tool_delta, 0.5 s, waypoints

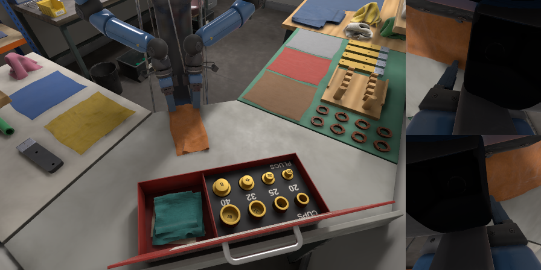R -141 615 675, 14 94 -30, 19 -33 -93, 68. L -44 616 693, -1 94 -33, -19 33 93, 68. Base. Camera 625, -1 77 64, 100 2 0

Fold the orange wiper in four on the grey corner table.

R496530513500500500505 L500475509500500500503 B500500500
